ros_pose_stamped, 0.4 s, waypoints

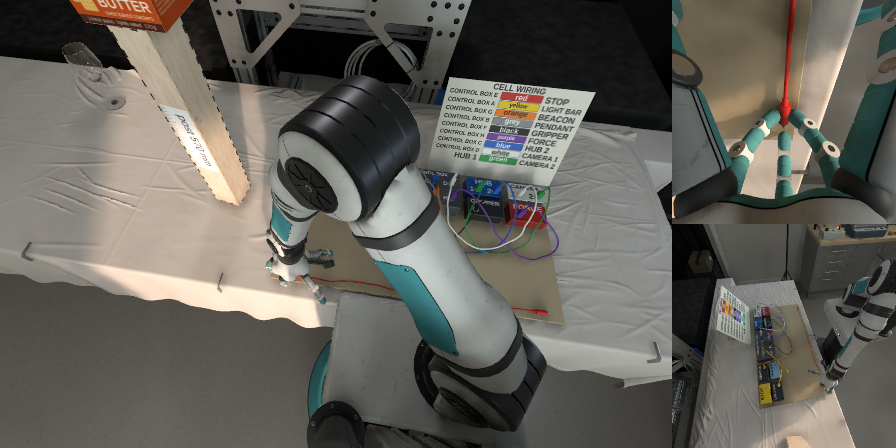R 266 366 32, 0 7 -100, -62 78 5, 97, tips 0 -118 127, 112 -37 129, 8 10 148, -22 32 146, -11 -4 148. Base. Camera 4 200 869, 46 8 -88, 17 -99 0
pose: {position: {x: 0.2658, y: 0.3662, z: 0.0315}, orientation: {x: -0.329, y: 0.944, z: 0.032, w: 0.012}}
gripper: {position: 0.0971}
thumb: {thumb_x: 0.0000, thumb_y: -0.1183, thumb_z: 0.1269}
index: {index_x: 0.1118, index_y: -0.0366, index_z: 0.1290}
middle: {middle_x: 0.0079, middle_y: 0.0097, middle_z: 0.1482}
ring: {ring_x: -0.0224, ring_y: 0.0316, ring_z: 0.1464}
little: {little_x: -0.0115, little_y: -0.0044, little_z: 0.1482}
base: {forward: 0.0000, left: 0.0000, turn_left: 0.000}

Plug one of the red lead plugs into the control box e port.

pose: {position: {x: 0.2657, y: 0.3654, z: 0.0424}, orientation: {x: -0.329, y: 0.944, z: 0.031, w: 0.010}}
gripper: {position: 0.0823}
thumb: {thumb_x: 0.0000, thumb_y: -0.1183, thumb_z: 0.1266}
index: {index_x: 0.1116, index_y: -0.0365, index_z: 0.1292}
middle: {middle_x: -0.0012, middle_y: -0.0009, middle_z: 0.1403}
ring: {ring_x: -0.0224, ring_y: 0.0317, ring_z: 0.1463}
little: {little_x: 0.0013, little_y: 0.0020, little_z: 0.1403}
base: {forward: 0.0000, left: -0.0001, turn_left: 0.000}
